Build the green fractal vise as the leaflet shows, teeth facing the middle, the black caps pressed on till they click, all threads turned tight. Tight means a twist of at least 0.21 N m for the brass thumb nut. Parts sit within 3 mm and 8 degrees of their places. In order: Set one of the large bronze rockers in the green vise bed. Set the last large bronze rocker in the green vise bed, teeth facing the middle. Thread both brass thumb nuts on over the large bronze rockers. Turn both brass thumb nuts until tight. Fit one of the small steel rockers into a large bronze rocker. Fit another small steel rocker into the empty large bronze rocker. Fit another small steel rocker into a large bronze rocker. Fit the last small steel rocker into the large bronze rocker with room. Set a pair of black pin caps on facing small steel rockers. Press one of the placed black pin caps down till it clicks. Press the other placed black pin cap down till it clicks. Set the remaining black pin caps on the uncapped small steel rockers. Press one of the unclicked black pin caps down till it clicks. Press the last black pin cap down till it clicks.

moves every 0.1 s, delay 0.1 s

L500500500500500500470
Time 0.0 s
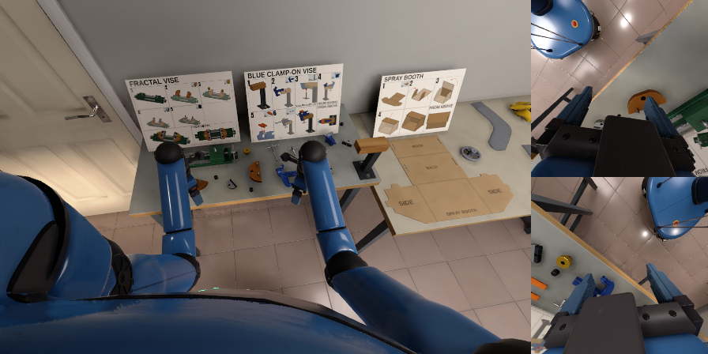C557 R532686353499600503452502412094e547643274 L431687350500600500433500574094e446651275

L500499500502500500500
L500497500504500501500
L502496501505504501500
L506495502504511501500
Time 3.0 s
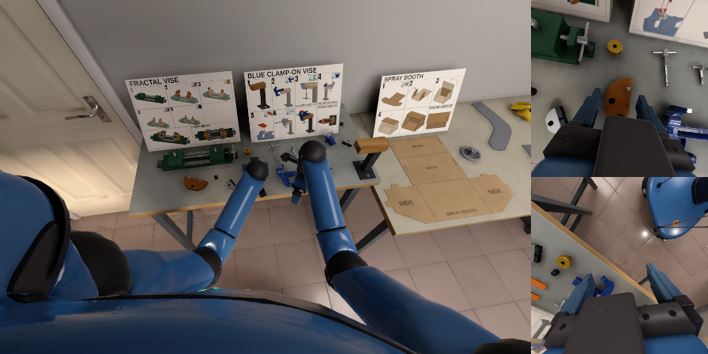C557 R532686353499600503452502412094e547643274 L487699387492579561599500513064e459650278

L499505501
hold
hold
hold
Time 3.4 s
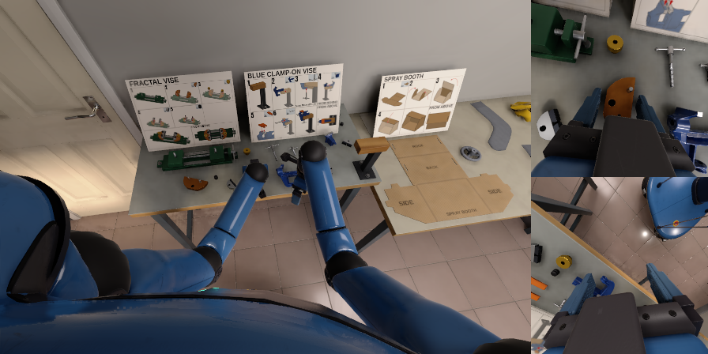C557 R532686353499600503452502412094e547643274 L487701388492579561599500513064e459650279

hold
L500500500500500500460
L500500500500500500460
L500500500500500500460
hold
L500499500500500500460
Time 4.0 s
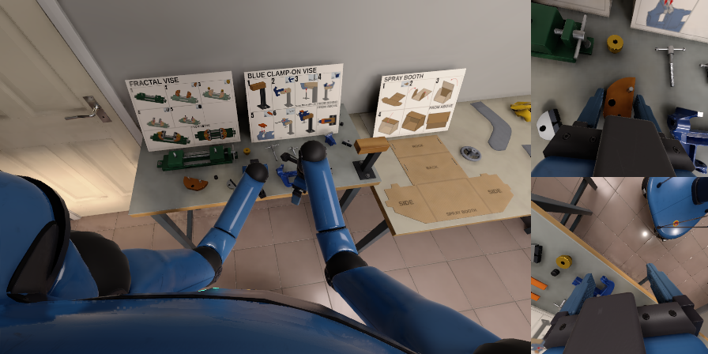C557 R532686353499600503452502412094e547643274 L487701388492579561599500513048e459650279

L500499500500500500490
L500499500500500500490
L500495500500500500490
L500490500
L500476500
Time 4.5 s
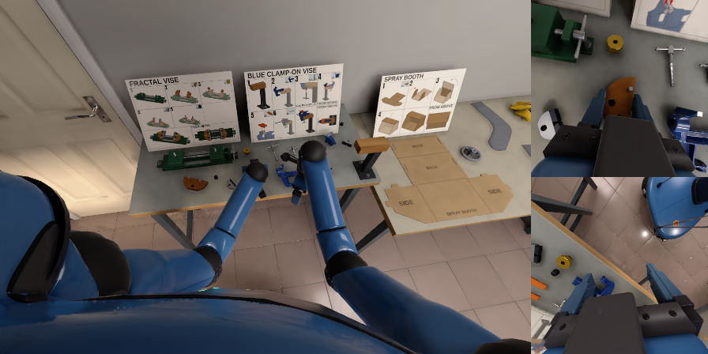C557 R532687352499600502452502412094e547643274 L487700387492579561599500513048e459650278

R500499499 L497464500
L489459501501499500500
L478462503
L462474506
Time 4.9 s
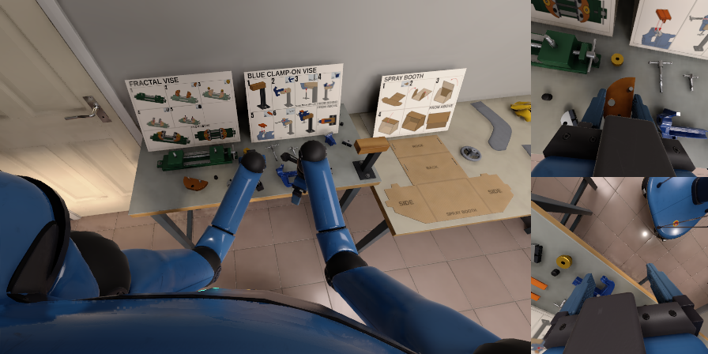C557 R532686353499600502452502412094e547643274 L482684388492579561599500513048e458650279

L448486509
L439494510
L435498511
L434498511500499500500
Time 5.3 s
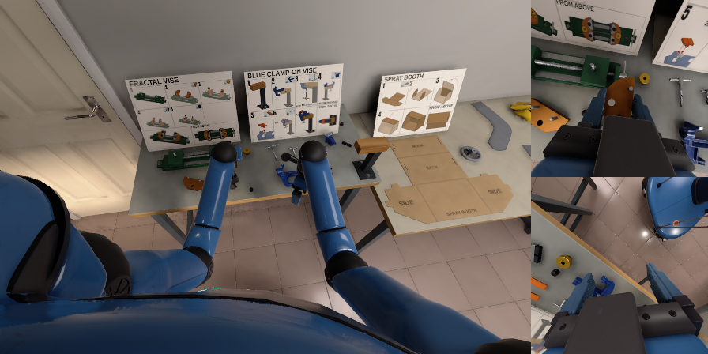C557 R532686352499600502452502412094e547643274 L456681393492579561599500513048e452650279

L435498510
L435498510
L435497511501499501500
L439498510
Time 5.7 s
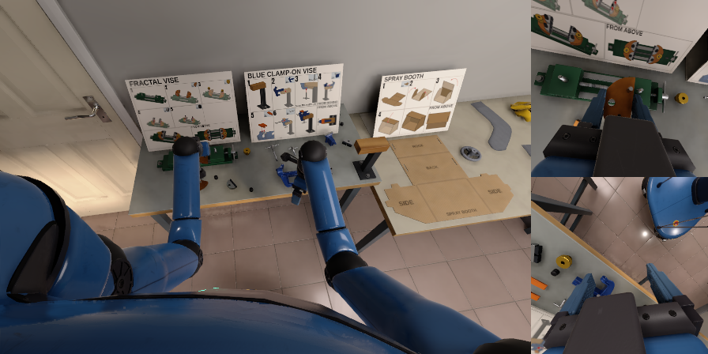C557 R532686352499600502452502412094e547643274 L426681398492579561599500514048e445648284

L444498509
L457500507500499500500
L472502504
L486502501
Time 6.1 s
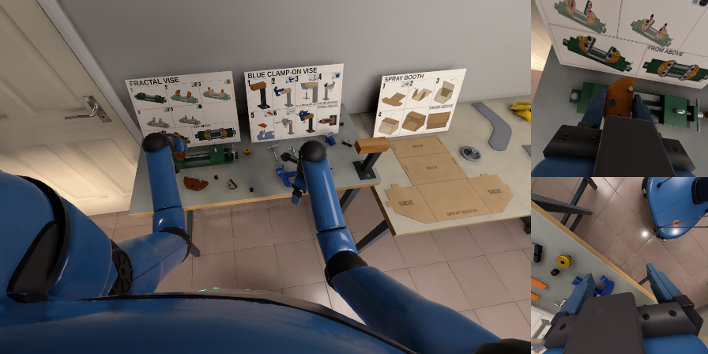C557 R532686352499600502452502412094e547643274 L407682401491579561599500515048e438646290

L496500500
hold
L501498499
hold
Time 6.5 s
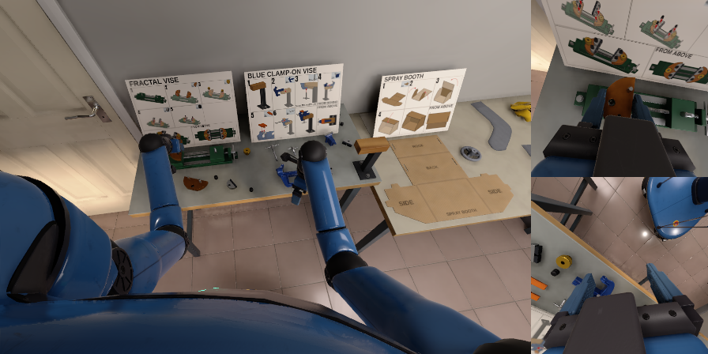C557 R532686352499600502452502412094e547643274 L405683401491579561599500515048e437645291

hold
hold
hold
hold
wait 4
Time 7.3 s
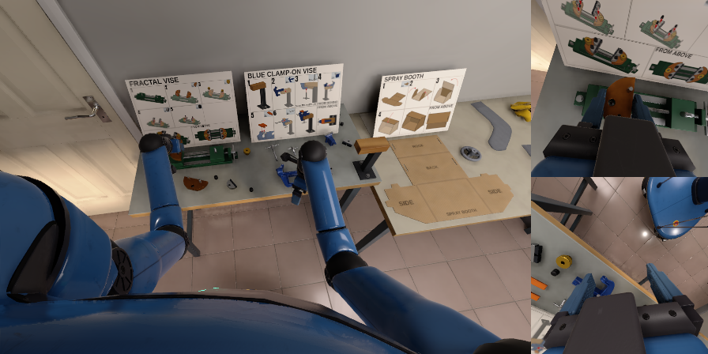C557 R532686352499600502452502412094e547643274 L405683401491579561599500515048e437645291

hold
L501497498
hold
hold
L500498499
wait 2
L500499499
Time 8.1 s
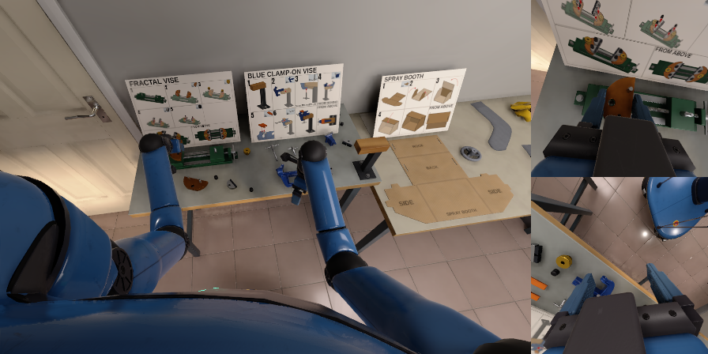C557 R532686352499600502452502412094e547643274 L405683401491579561599500515048e437645290

L501502499
L501506498
L500510498
L500511499
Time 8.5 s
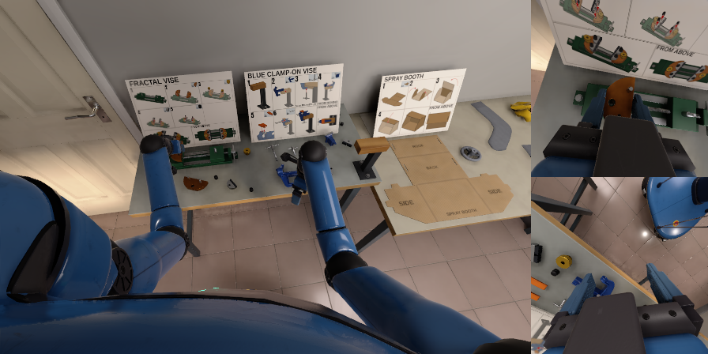C557 R532686352499600502452502412094e547643274 L406686401491579561599500515048e437646290

L500510499
L501509499
L501506498
L501501498
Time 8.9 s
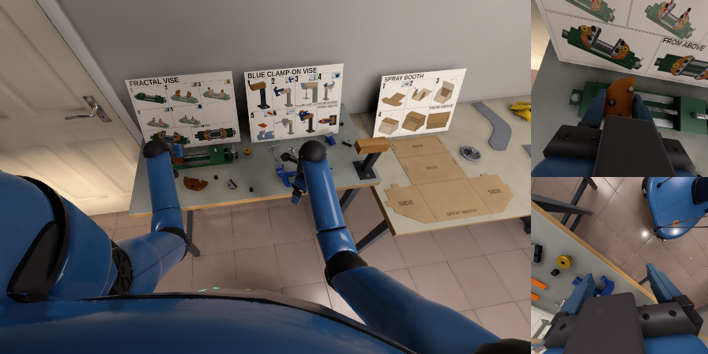C557 R532686352499600502452502412094e547643274 L405691401491579561599500515048e438646290

L501499498
hold
hold
L500499499500500500510
hold
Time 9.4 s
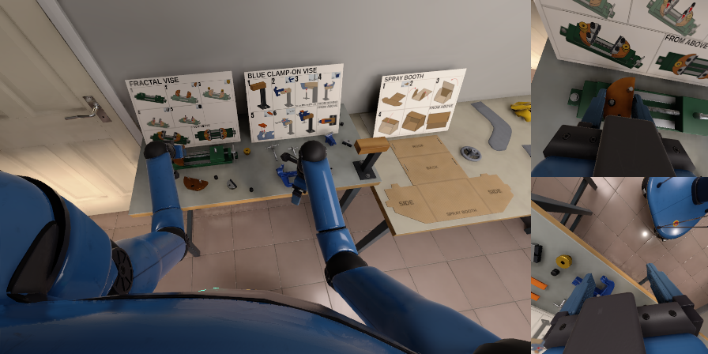C557 R532686352499600502452502412094e547643274 L405691401491579561599500515048e438646290

hold
hold
hold
hold
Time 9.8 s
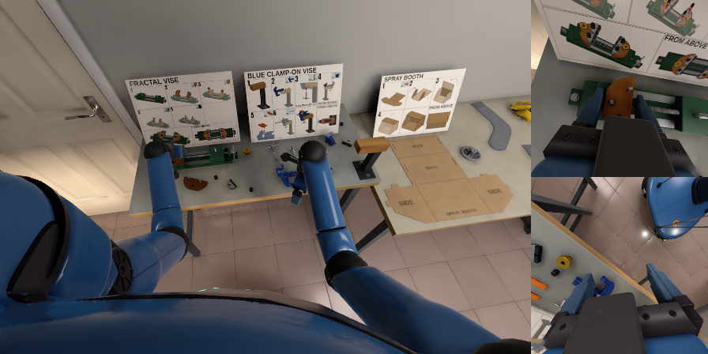C557 R532686353499600503452502412094e547643274 L405691401491579561599500515058e437646290

L501499499
L501496499
L500490500
L500483500
L501483498498504503500
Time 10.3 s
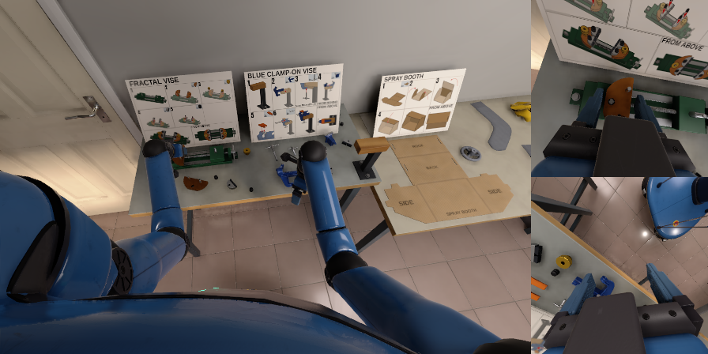C557 R532686353499600502452502412094e547643274 L405687401491579561599500515058e437646290

L503489495495510507500
L506494490490520512500
L511498482484532518500
L516500474481541521500
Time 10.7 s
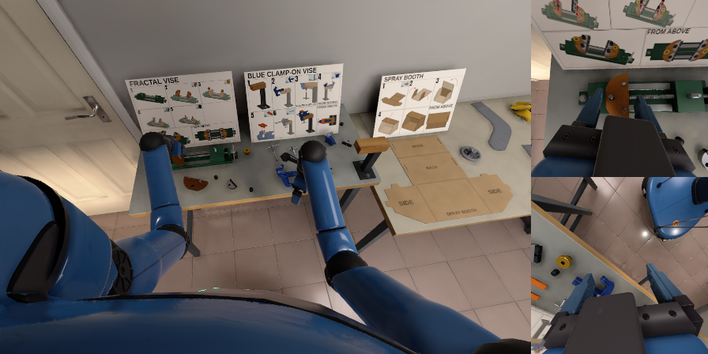C557 R532686353499600502452502412094e547643274 L408684396493586551597518483058e438645292

L520500469480545520500
L521500465480547517500
L522500463481548514500
L521503465481549511500
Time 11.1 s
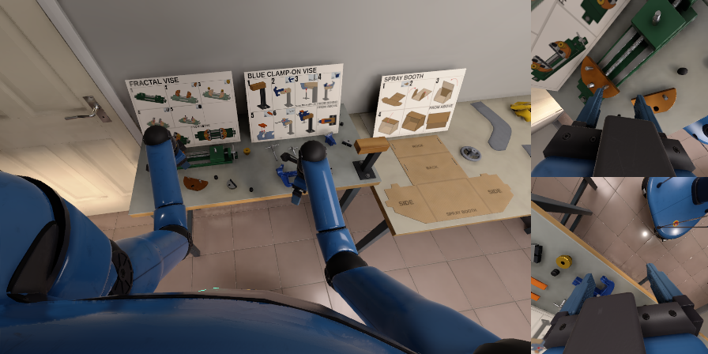C557 R532686353499600502452502412094e547643274 L417684382496596527553525419058e440646290

L520508468481549507500
L516515474483545504500
L511522482487538502500
L507520490491527500500
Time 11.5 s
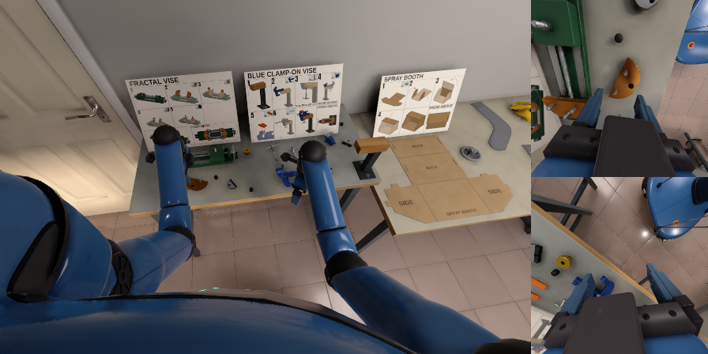C557 R532686353499600503452502412094e547643274 L424690370499600504488504401058e442646291

L503513496495513499500
L500507499
L500502499500500500500
L500500499
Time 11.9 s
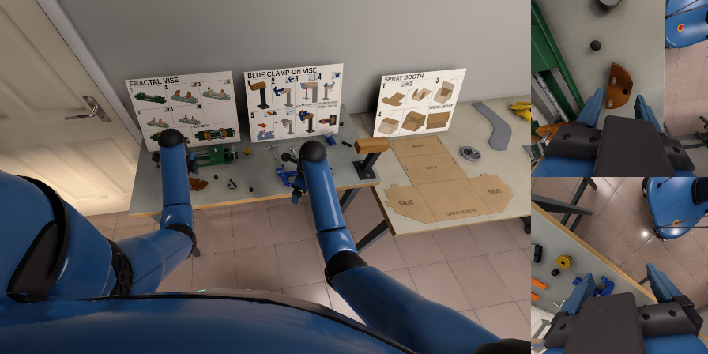C557 R532686353499600503452502412094e547643274 L425694369500600500476500403058e442646292

hold
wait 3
L500501500
L500504500
L500509500
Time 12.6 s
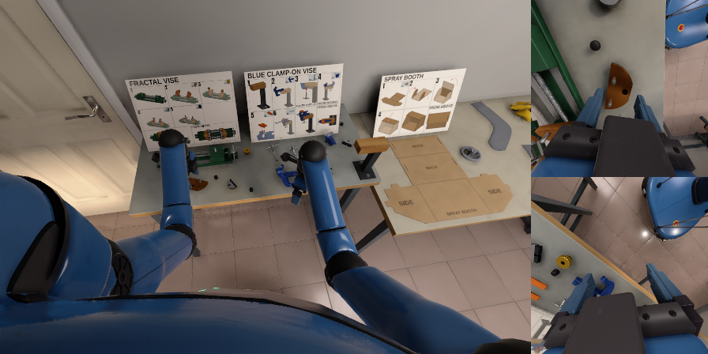C557 R532686353499600502452502412094e547643274 L425695369500600500477500403058e442646292

L500514500
L500516500
L500516500
L500511500
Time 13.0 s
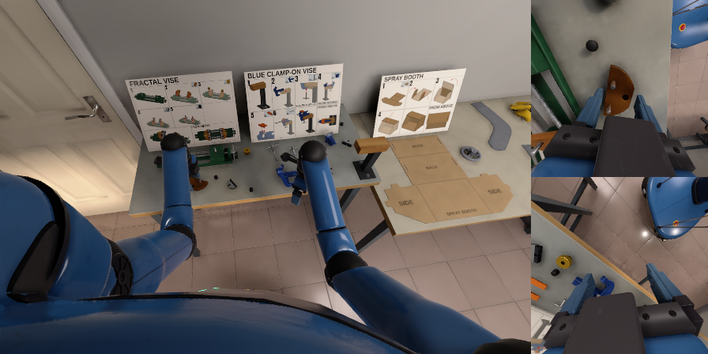C557 R532686353499600503452502412094e547643274 L425701369500600500477500403058e442646291

L500505500
hold
hold
hold
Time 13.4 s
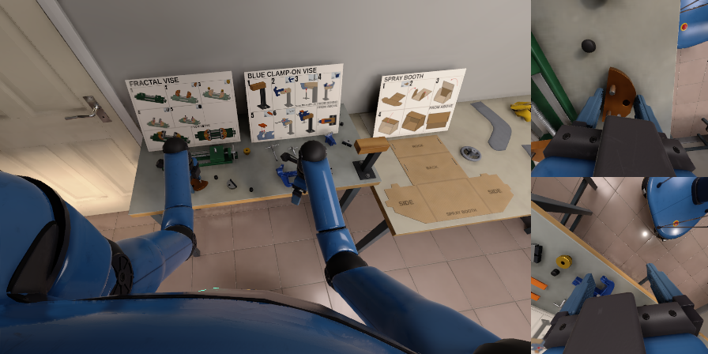C557 R532686353499600503452502412094e547643274 L425703369500600500477500403058e442646291

L500500500500500500460
L500500500500500500460
L500499500501500500460
L500499500
L500500500500500500460
L500500500500500500490
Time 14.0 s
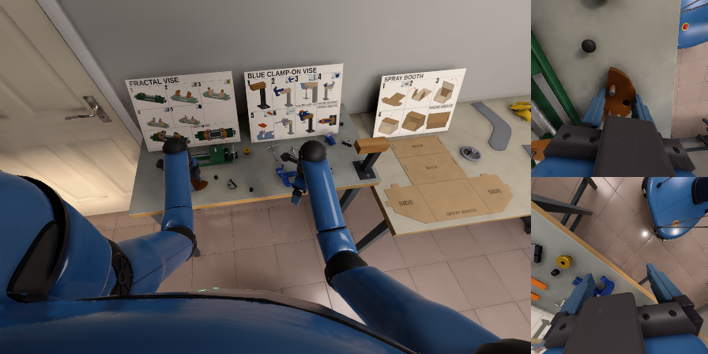C557 R532686353499600503452502412094e547643274 L425703369500600500477500403048e442646291

L500498500500500500490
L500494500500500500490
L500483500500499500500
L500468500500497500500
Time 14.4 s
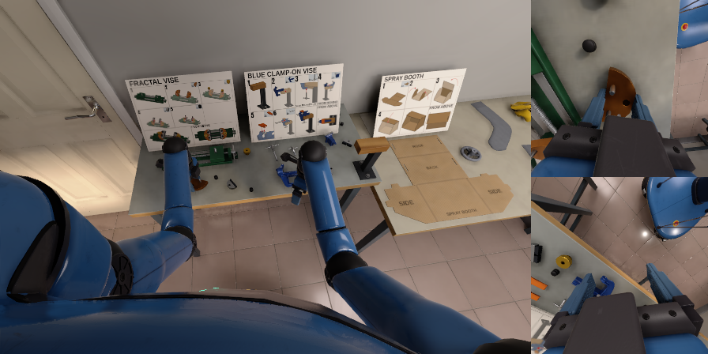C557 R532686352499600502452502412094e547643273 L425700369500600500477500403048e442646290

L503458505500488500500
L506458512500473500500
L510468521500459500500
L515483531500451500500
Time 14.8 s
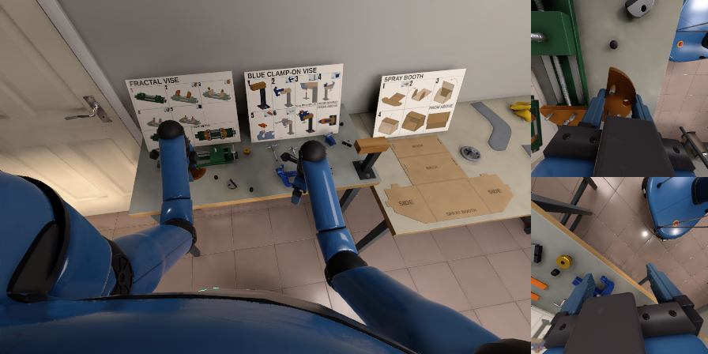C557 R532686353499600503452502412094e547643274 L428684375500600500516500401048e442643298

L519493538500447500500
L520496542500445500500
L520497541501445500500
L520497539501445500500
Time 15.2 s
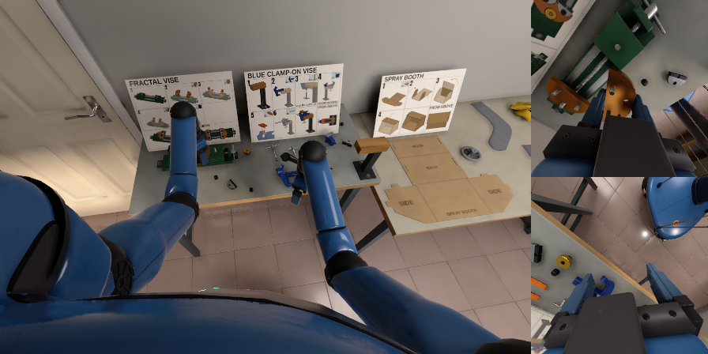C557 R532687352499600502452502412094e547643273 L436683392500600499584500445048e444633313

L517498533501449500500
L512500524501455500500
L507502514501466500500
L503501507501482500500
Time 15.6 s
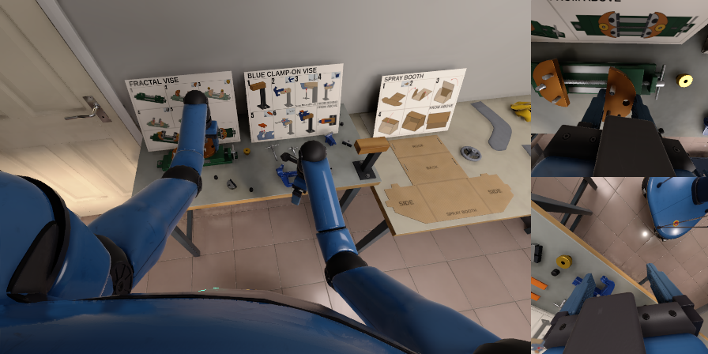C557 R532687352499600502452502412094e547643274 L442684404500600500600500509048e446623324

L501500502501494500500
hold
hold
L500498499500500500500
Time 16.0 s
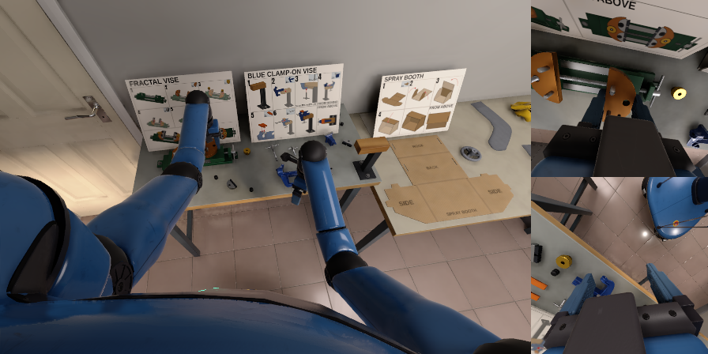C557 R532686352499600502452502412094e547643274 L442685404500600500599500515048e446622324

hold
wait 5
L499497500
L499498500
L500502500501499499500
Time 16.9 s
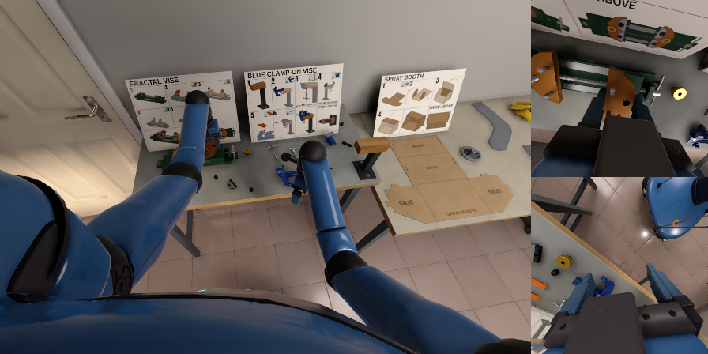C557 R532686352499600502452502412094e547643274 L442685405500600500599500515048e446622324

L500506499
L500509499500500500500
L500510500
L500510499
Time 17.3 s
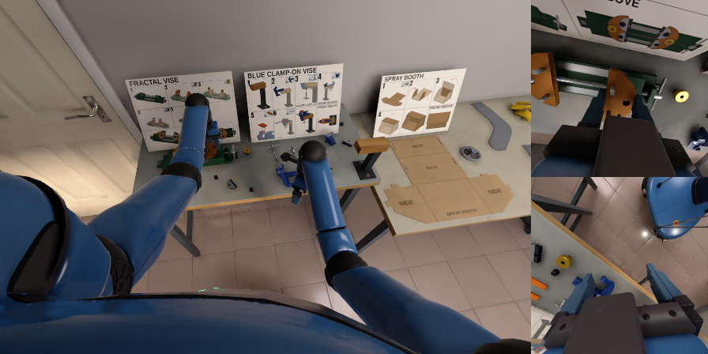C557 R532686352499600502452502412094e547643274 L442689405501600501599499516048e446621325

L500509499
L500506500
L500501500
L500499500
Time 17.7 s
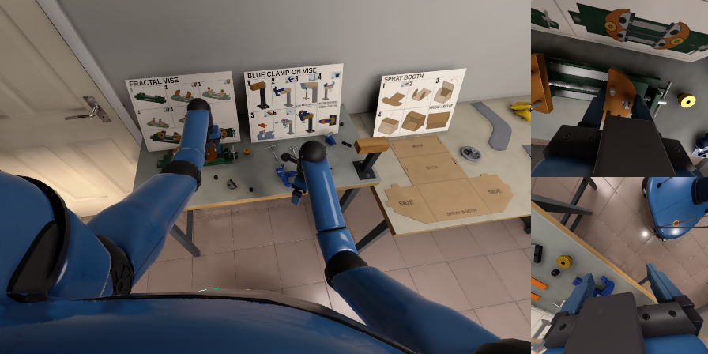C557 R532687352499600502452502412094e547643274 L442693405501600501599499516048e446621325

hold
hold
hold
R500500500500500500460 L500500500500500500510
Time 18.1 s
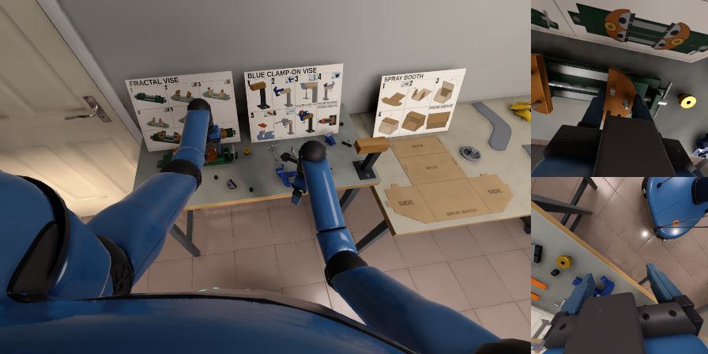C557 R532686352499600502452502412094e547643274 L442693405500600501599499516048e446621326

R500499499500500500460
R500499499500500500460
hold
R500500500500500500462
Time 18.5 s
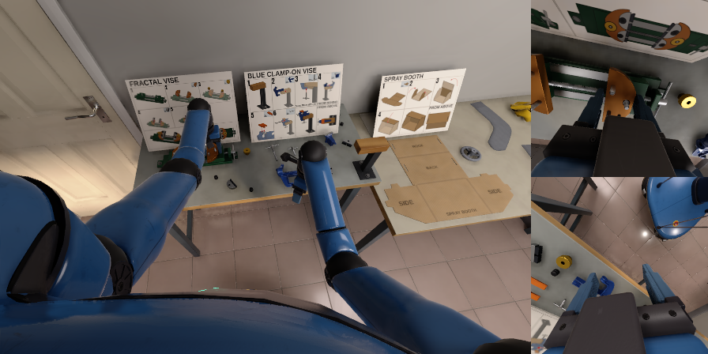C557 R532686352499600502452502412066e547643274 L442693405500600501599500516058e446620326

L500500499
hold
hold
R500498500 L500498500
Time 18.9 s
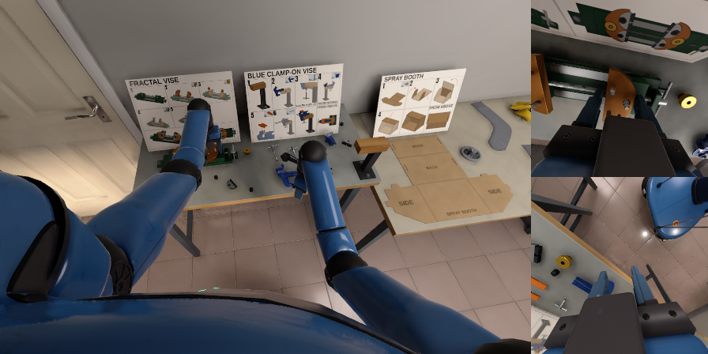C557 R532686352499600502452502412042e547643274 L442693405500600501599499516058e446621326

R500495500 L500494500
R500489500500499500500 L500485500
R500482499501497500500 L500473499
R502478497503488499500 L501467498500499500500
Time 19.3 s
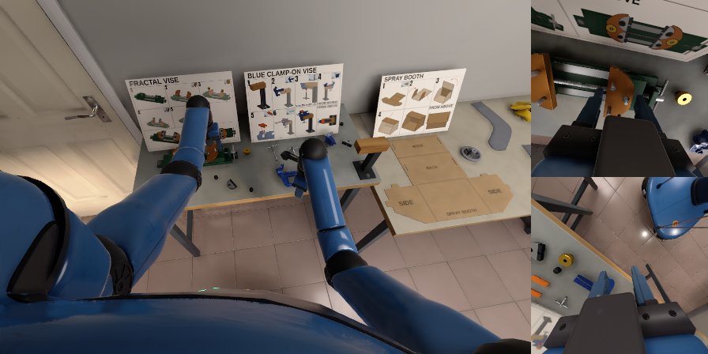C557 R532682352499600503454502411042e547642274 L442686405500600501599499516058e446622324

R506480495505474499500 L502467498500497500500
R510487491507463497500 L508475494502489499500
R514495487509456495500 L517486489504476497500
R517499485509452494500 L530496481506465494500
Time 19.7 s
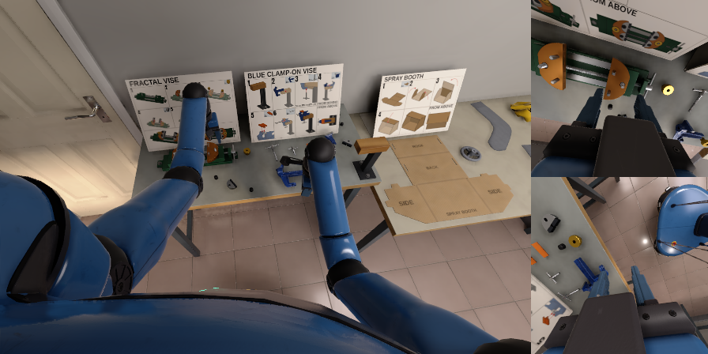C557 R536676349499599514505514401042e549646267 L446676402502600504594496534058e447627320

R518499484509452492500 L543499473507458493500
R519499483510452490500 L552500466506456491500
R519500483510452488500 L556500464505456489500
R518501483510453486500 L557501464504456487500
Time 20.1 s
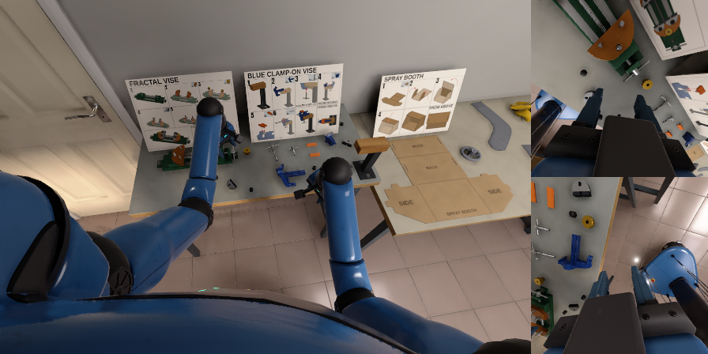C557 R544676342499596528572520434042e552651252 L467675389508598518552481583058e454641302

R517500485510454484500 L558501464504456486500
R513501488509457484500 L556500465503456484500
R509504492507464486500 L552500468503457482500
R505505495505475489500 L543502473502460482500
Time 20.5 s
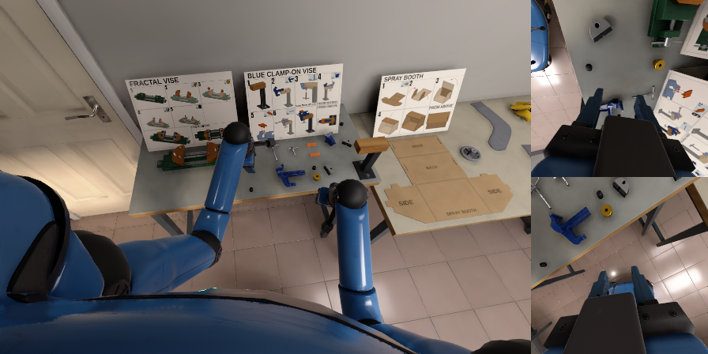C557 R550676336498592540600505493042e554653239 L492675374514594531484471594058e459648285

R502504498503488494500 L532504480501465484500
R500502500501496498500 L519505489500475488500
R500501501 L508505495500488493500
L502503499500496497500
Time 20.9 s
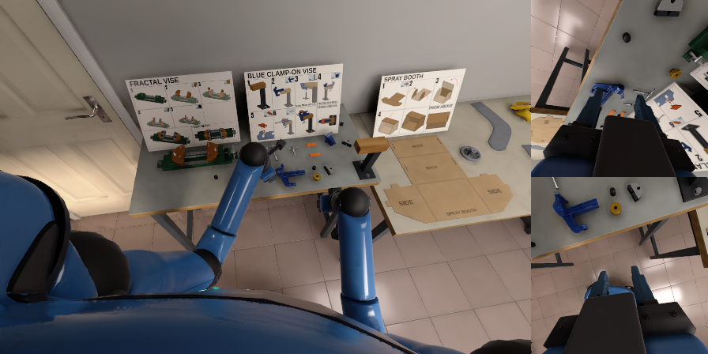C557 R551678336498591542600500504042e554653237 L501677367518591538445476580058e459650277

L501501500
hold
L500500500500500500500
hold
hold
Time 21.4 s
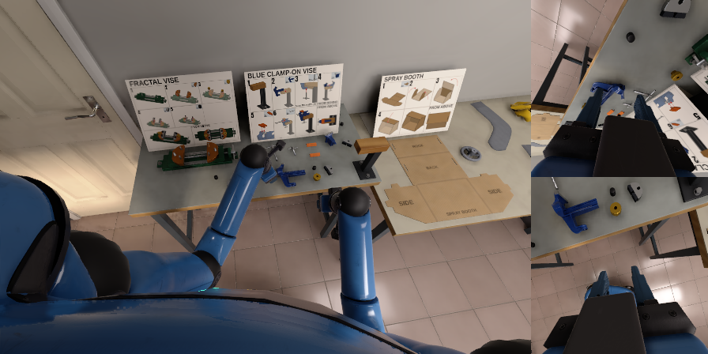C557 R551678336498591542600500504042e554653237 L502678367518591538444477580058e459650276

hold
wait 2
L500500500 B501500502
B506501508
B513501516
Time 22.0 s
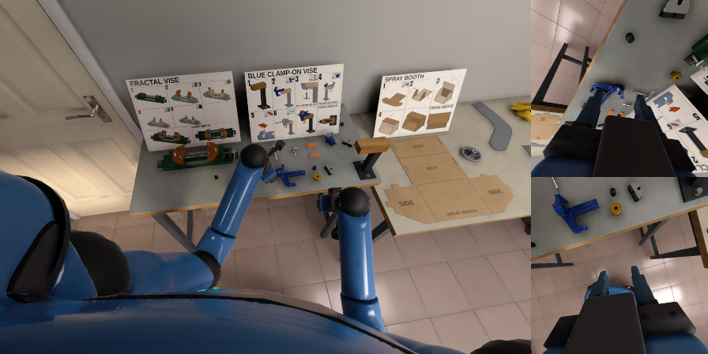C557 R551678336498591542600500504042e554653237 L502678368518590539444477580058e459650277

B519502524
B524503531
B528504537
L499501502 B532504542
